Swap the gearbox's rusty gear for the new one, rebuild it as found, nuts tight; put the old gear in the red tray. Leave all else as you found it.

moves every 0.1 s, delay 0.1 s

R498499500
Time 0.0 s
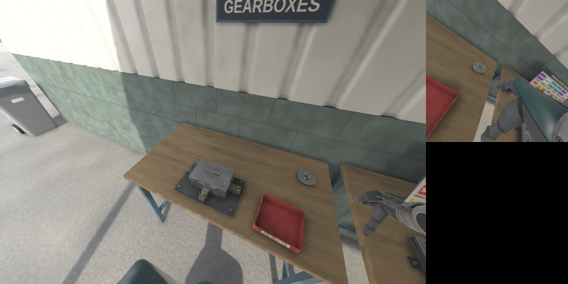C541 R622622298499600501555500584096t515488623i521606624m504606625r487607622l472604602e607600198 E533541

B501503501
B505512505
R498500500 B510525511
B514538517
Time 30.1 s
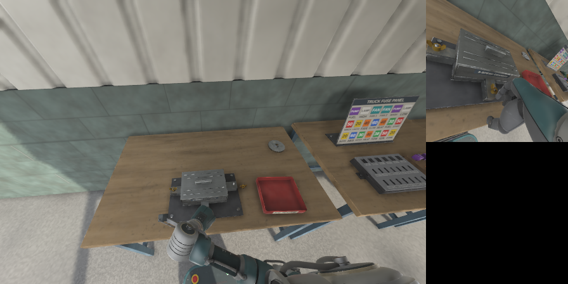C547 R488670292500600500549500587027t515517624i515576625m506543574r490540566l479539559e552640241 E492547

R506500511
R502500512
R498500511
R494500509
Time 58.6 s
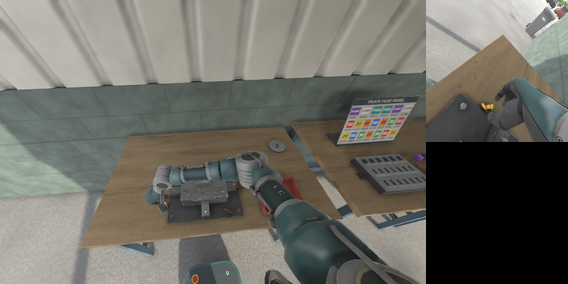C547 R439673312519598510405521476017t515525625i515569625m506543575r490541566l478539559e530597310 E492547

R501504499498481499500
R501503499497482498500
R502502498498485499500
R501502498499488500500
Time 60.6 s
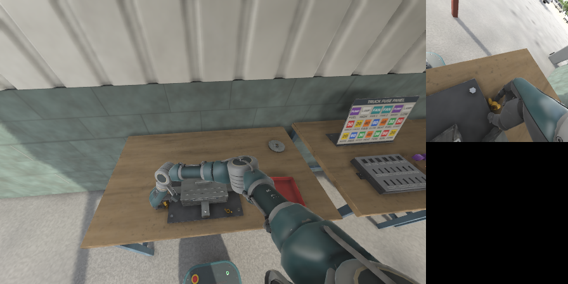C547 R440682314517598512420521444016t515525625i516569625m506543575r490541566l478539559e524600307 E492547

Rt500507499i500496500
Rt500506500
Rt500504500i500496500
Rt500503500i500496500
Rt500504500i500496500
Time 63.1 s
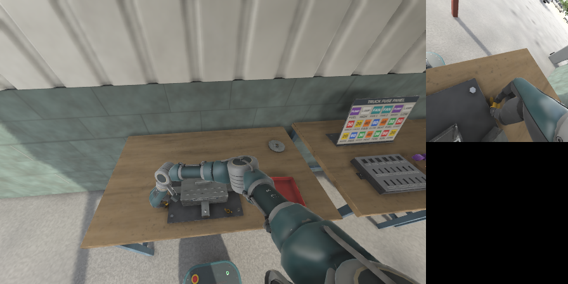C547 R440682314517598512420521444000t515537624i516555625m506544564r490542557l478541551e524600307 E492547

hold
hold
R497493497500503501500
R494486495499507502500
R489488493499512504500
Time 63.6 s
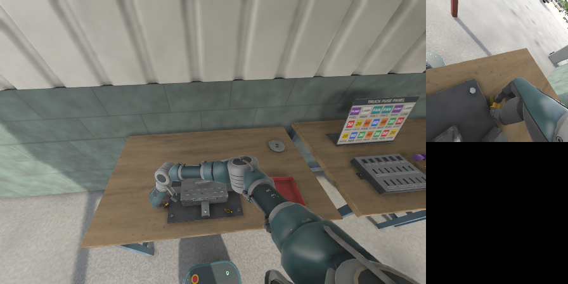C547 R440680313516598512418520446000t515537624i516555625m506545562r489542556l478542551e526600308 E492547

R486496491498515505500
R485501490498517506500
R484501490498518506500
R484501489498518506500
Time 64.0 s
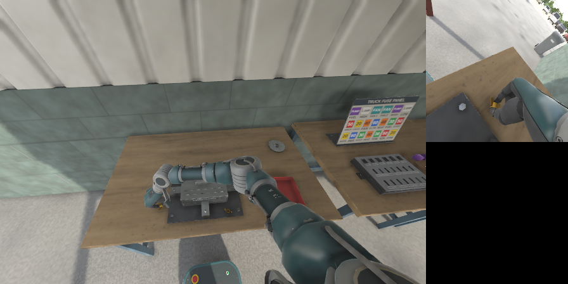C547 R433678309510599505406511469000t515537624i516555625m506545562r489542556l478542551e527602306 E492547

R484501489499518506500t503514495r500501499e501506496
R485502490499518506500
R486503490498516506500
R490508492499511504500
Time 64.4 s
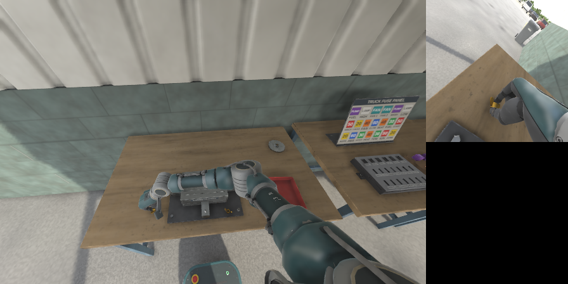C547 R427679306503600501400503491000t516538624i516556625m506545562r490543556l478542551e528606304 E492547

R495513495500506502500
R498510498500503501500
hold
hold
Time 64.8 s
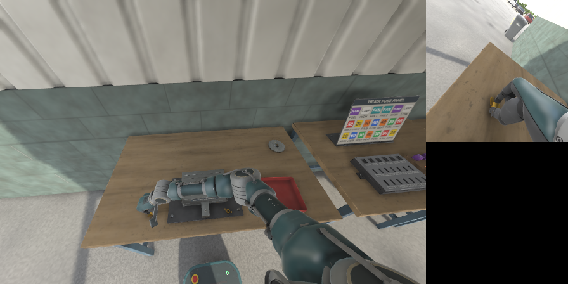C547 R424683304500600500400500500000t517538624i516556625m506545562r490543555l478542551e527609301 E492547

hold
Rt501507498i501494498
Rt500499500i500499500
Ri500501500
Rt500499500i500502500
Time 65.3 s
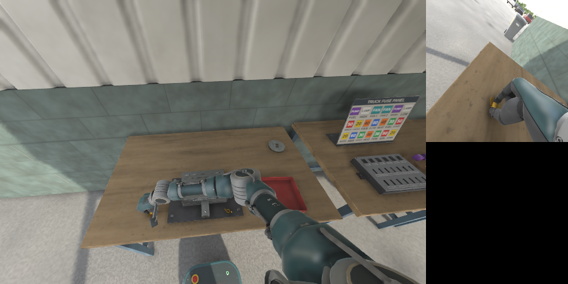C547 R425683304500600500400500500000t516535625i516556626m506545562r490543555l478542551e527609301 E492547

Rt500499500i499503500
Rt500498500i499503500
Rt500491500i499510500m500499504r500498504l500498503
Rt499486499i499515499r500499503l500499503
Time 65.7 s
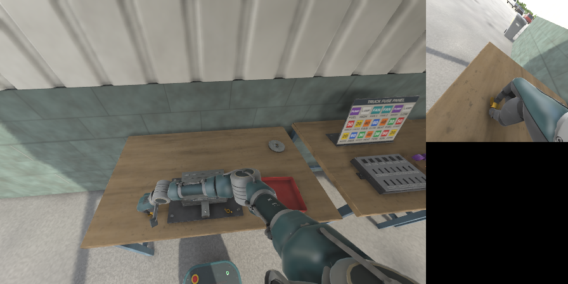C547 R425683304500600500400500500005t516533625i516560625m506545563r490542556l478542551e527609301 E492547

Rt499485499i499516499m500499508r500498507l501498506
Rt499493500m500500505r500499504l501499503
Rt500500501i500501501m500500506
Ri500496501m500500504r500500502l500500502
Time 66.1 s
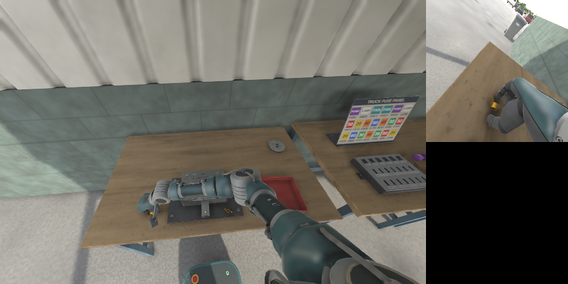C547 R425683304500600500400500500024t515520624i515575625m506544571r490540562l478540556e527609301 E492547

Rt500503500
Rt500506499r500500504l501499503
Rt501517496i502486497m500500499r500500501l501500500
Rt499500500i500499500m500500501r500500502l501500501
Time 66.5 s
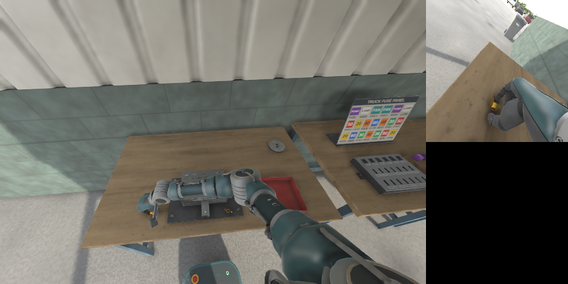C547 R425683304500600500400500500013t515528624i515568625m507543573r490540565l479539559e527609301 E492547

Rt500495501l500500501
hold
hold
Rt500499500i500502500
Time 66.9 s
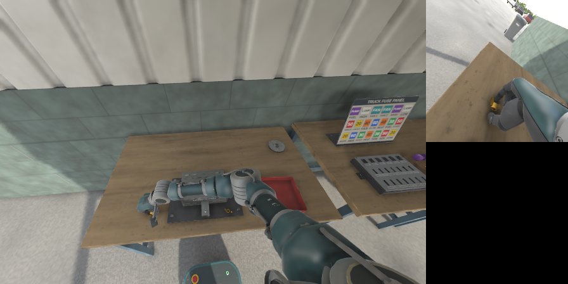C547 R425683304500600500400500500018t515524624i515570625m507543574r490540566l478539560e527609301 E492547

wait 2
R500496499
R500489499
R499484499
R499482499
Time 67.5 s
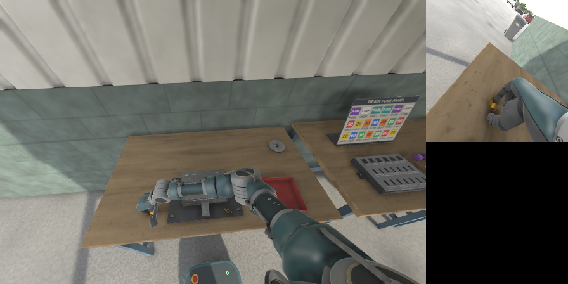C547 R425680304500600500400500500019t515524624i515571625m507543574r490540566l478539560e528608303 E492547

R499482499
R500482499
R500486499
R500493499
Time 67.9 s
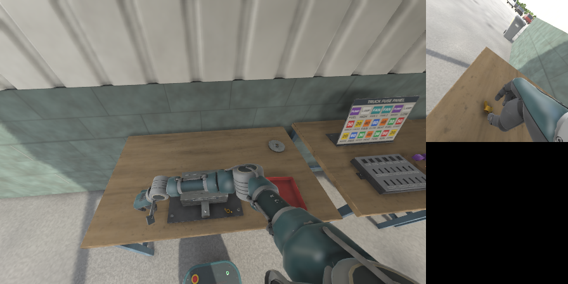C547 R425672304500600500400500500019t515524624i515571625m507543574r490540566l478539560e529606305 E492547

hold
hold
R499501499501504498500t500503500i500498500
R499501498501509496500t500505500i500496500
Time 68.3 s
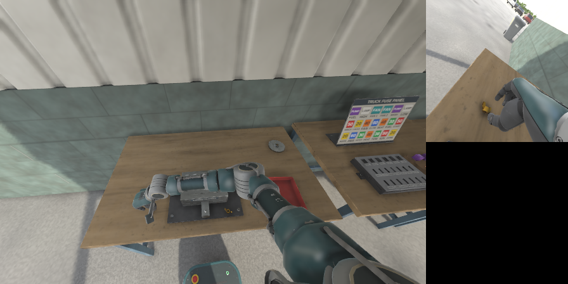C547 R425672304500600500400500500018t515524624i515571625m507543574r490540566l478539560e529606304 E492547

R498502497501513495500e491503496
R498502497502515493500i500496500
R497502497503516493500t500510498i501491498m500500499r500500499l501500499
R497502497503516493500t499500500i500499500m499500500r500499500l501500500e486511488
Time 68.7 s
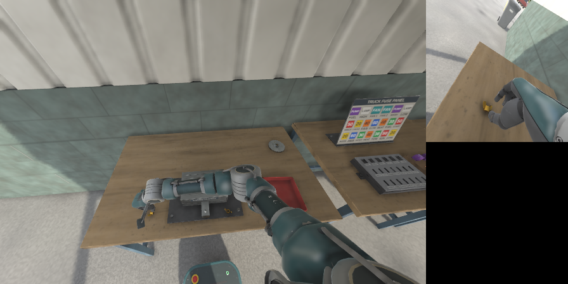C547 R424673304509600501402509520011t515528624i516566625m507543574r490540566l478539560e525608302 E492547

R498502497503517493500t500508498i500493498m500500499r500500499e485515484
R498502498502517493500t500496501i499503501m500500501r500500501
R498502498502516493500
R498502498503516492500
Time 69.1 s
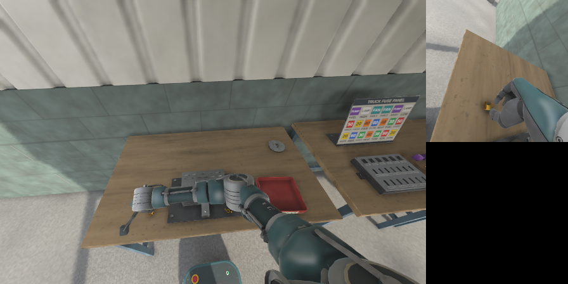C547 R424673303519598501412517544005t515533624i515563625m506543574r490540566l479539559e518612297 E492547

R498502498503517492500
R498502498502517493500t500499500
R498503498502516493500
R499503498502515493500
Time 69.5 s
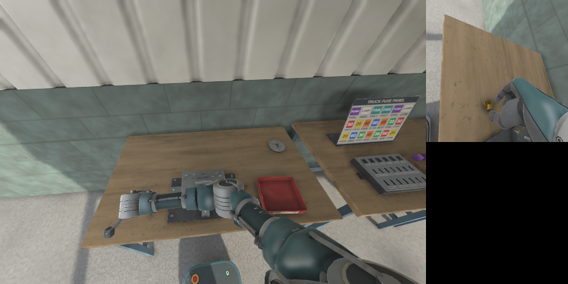C547 R424674303530595497428524565010t515529624i515565625m506543575r490540567l479539560e509613292 E492547

R499502498502513494500
R499501499502509495500
R500500499501505497500
hold
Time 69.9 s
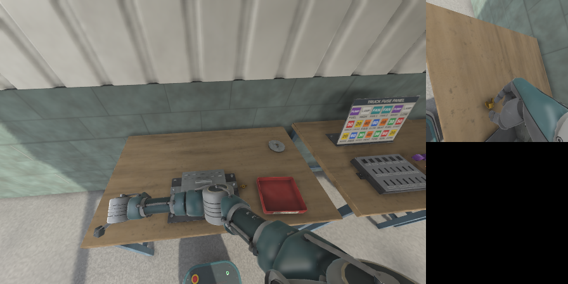C547 R423675302537593494442528577010t515529624i515565625m506543575r490540567l479539560e503612289 E492547

hold
hold
hold
R499504496
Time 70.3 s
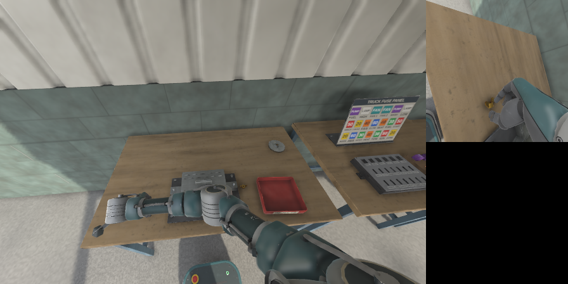C547 R423675302537593494443528577010t515529624i515565625m506543575r490540567l479539560e503612289 E492547

R498509493
R499512494
R500512498
R501510499
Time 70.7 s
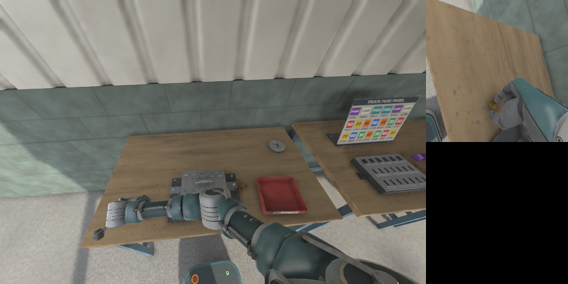C547 R423680301537593494443528577010t515529624i515565625m506543575r490540567l479539560e502613286 E492547

R501507499
R500504499
hold
hold
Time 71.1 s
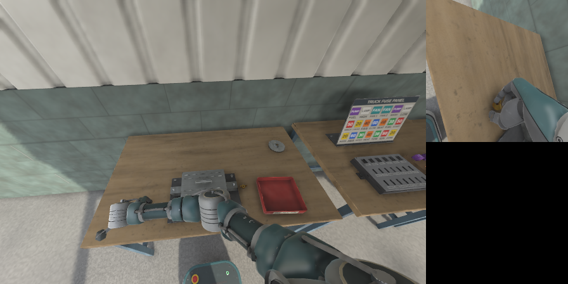C547 R423682301537593494443528577010t515529624i515564625m506543575r490540567l479539560e502614286 E492547

Rt500503500i500499500
Rt500505500i500497500
hold
R501500499t500505500i501497500
Rt500504500i501497500
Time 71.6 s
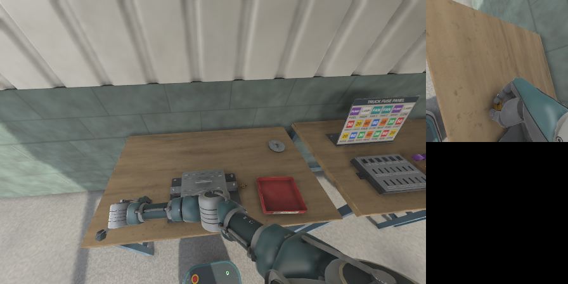C547 R423682301537593494443528577003t515534624i516561625m506543575r490540567l479539560e502614285 E492547

Rt500504500i500497500
Rt500504500i500497501
Rt500505500i500496500
Rt500503499i500498499m500500499r500500499
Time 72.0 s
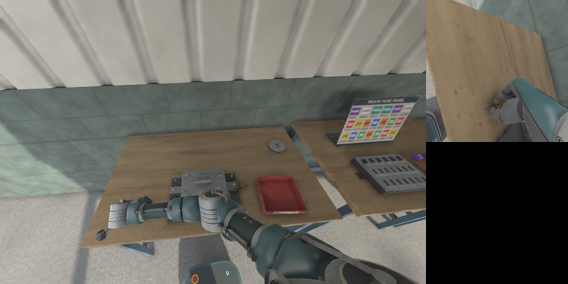C547 R423682301537593494443528577000t515537625i516559626m506543575r490540567l479539560e502614286 E492547

Rt500508497i501493497m500500497r500500497l500500498
Rt501513495i502488495l500500497
Rm500500497r500500497
Rt501513495i502487495m500500497r500500497l501501497
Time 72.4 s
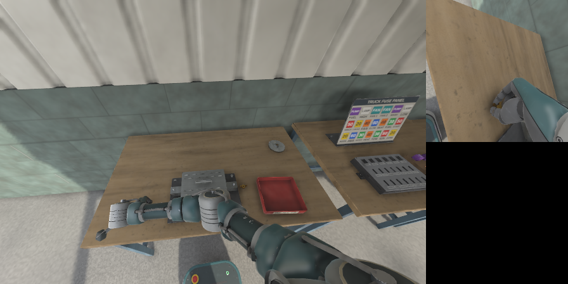C547 R423682301537593494443528577000t515539624i516558625m506544572r490540564l479539557e502614286 E492547

Ri502488496m500500497r500500497
Rm500500497r500500497l501501498
Rm500500497r500500497l500500498
hold
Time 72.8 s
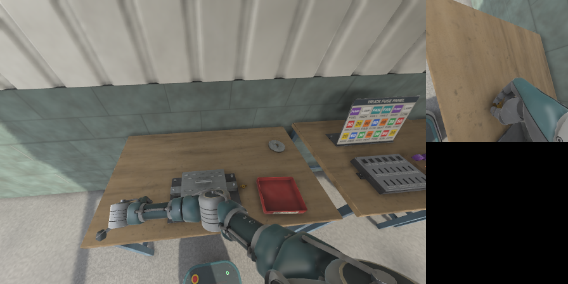C547 R423682301537593494443528577000t515539624i516558625m507544568r490540560l479540554e502614286 E492547

Ri502487495m500500497r500501497l500500498
hold
Rm500500497l500501498
hold
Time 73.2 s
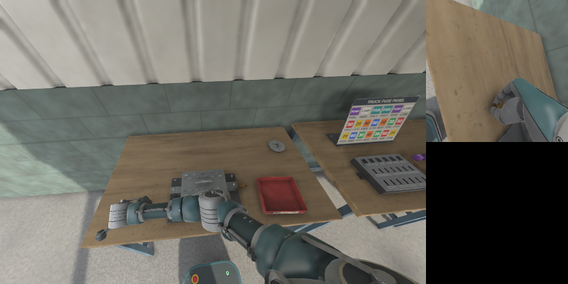C547 R423682301537593494443528577000t515539624i516558625m507544565r490541557l479541552e502614286 E492547

Rm500501498r500501499l500501499
R500499499500500501500
R501493499500500504500
R502488499500500508500m500500499r499501499l500501500
R504490500501500512500
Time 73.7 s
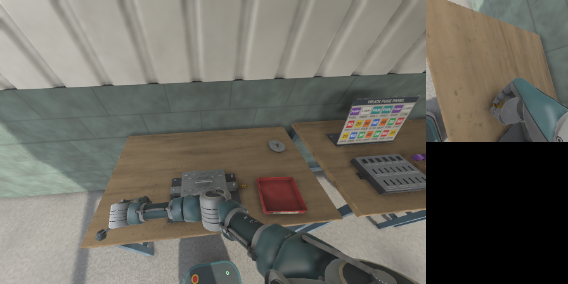C547 R423680301534594494441526577000t515539624i516558625m507545563r490542557l478541551e506615287 E492547

R504495500500500516500e531508509
R504498499500500518500e535509507
R504499499500500519500e535511503
R504500498500500519500e535512499
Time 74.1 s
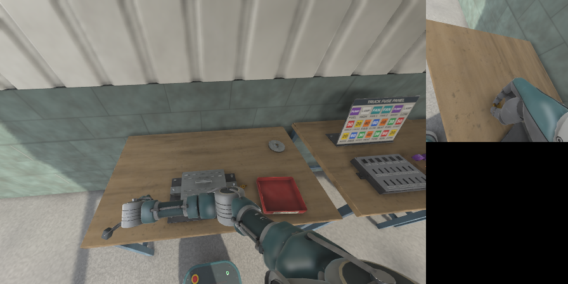C547 R423678301510599494437511577000t515539624i516558625m507545563r490542556l478542551e519619290 E492547

R504500499500501519500e534512496
R504500499500501519500e532511493
R504501499500500519500e531511490
R504501499501500519500e529512488
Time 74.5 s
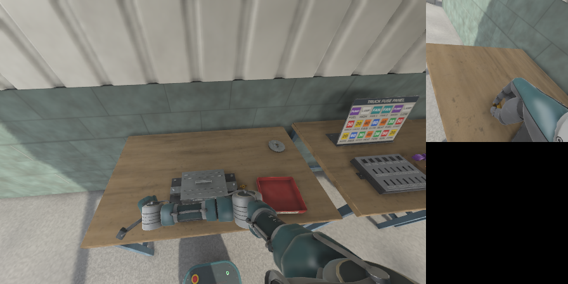C547 R424678301482598494437493577000t515539624i516558625m507545563r490542556l478542551e533624287 E492547

R503501499501500519500
R503502499500500519500
R503501499500500519500
R503502498500500519500
